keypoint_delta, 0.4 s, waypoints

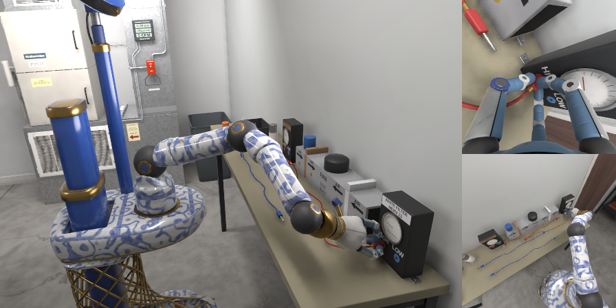R 360 555 736, 82 51 27, 52 -44 -74, 9, tips 0 -16 146, 4 1 140, -16 8 145. Base. Camera 610, -2 36 93, 100 5 0

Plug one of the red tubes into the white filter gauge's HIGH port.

R481499505498508500512491469t500494500i513508506m494504501 B500500500
